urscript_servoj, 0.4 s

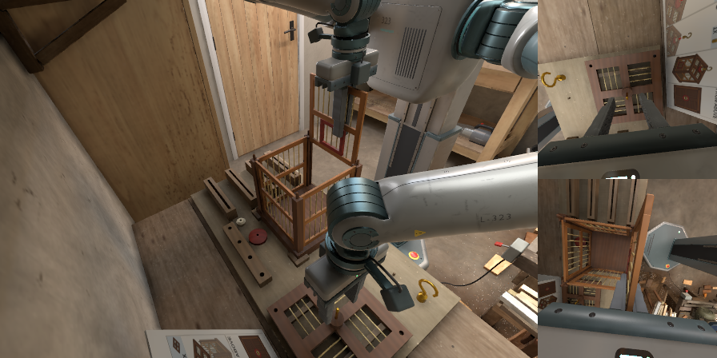R joints 110 0 -94 103 -71 82 8, 443 130 304, 0 0 -100, -100 -7 0, 6. L joints 94 51 -109 88 93 -74 -49, 652 388 121, 0 0 -100, 100 7 0, 56. Torso joints 793. Base. Camera 826 526 623, -31 -69 -65, -87 48 -9
servoj([1.9174, -0.0006, -1.6399, 1.8033, -1.2474, 1.4269, 0.1323]) # right
rq_move(242) # right
servoj([1.6483, 0.8858, -1.9013, 1.5386, 1.6210, -1.2999, -0.8596]) # left
rq_move(144) # left
set_torso([0.793])
set_base([0.000, 0.000, 0.0000])

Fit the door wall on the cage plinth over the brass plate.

servoj([1.8054, -0.0243, -1.7737, 1.8436, -1.4026, 1.3101, 0.1852]) # right
rq_move(255) # right
servoj([1.6473, 0.8856, -1.9016, 1.5386, 1.6203, -1.2988, -0.8593]) # left
set_base([0.000, 0.000, 0.0002])
